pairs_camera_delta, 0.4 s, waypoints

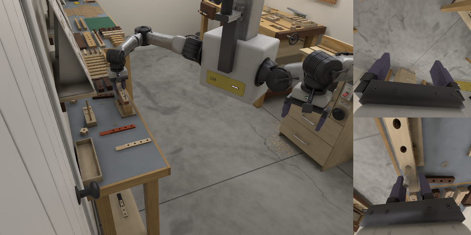R -308 -164 1399, -2 81 59, -91 22 -35, 32. L 390 3 810, -2 81 59, -76 -40 52, 94. Base. Camera 784, 2 -81 -59

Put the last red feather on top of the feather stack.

R: position x=-2 y=-35 z=-38 rotation rx=+0.3 ry=-10.5 rz=-7.6 grip=-1 | base forward=+0 left=+0 turn_left=+0.0
